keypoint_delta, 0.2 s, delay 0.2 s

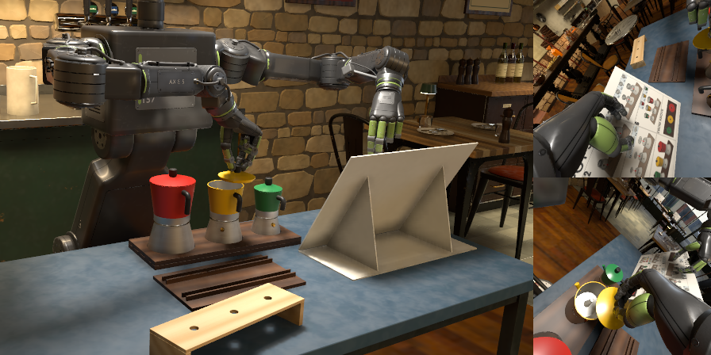R -46 361 1461, 1 100 -1, 74 0 68, 9, tips 15 34 124, 24 57 125, 7 59 125, -10 43 56, -22 42 51. L 273 317 1509, -1 100 1, 19 -1 98, 39, tips 15 -20 124, 23 -74 125, 6 -74 125, -10 -40 66, -21 -39 60. Base. Camera 567, 2 26 97, 100 -6 0

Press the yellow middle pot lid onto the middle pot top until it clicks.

R475510529508500507491499497t501514496i498494498m500492496r500500500l501500500 L500500500500499504499499495t500500500m500499500r500500500l500500500
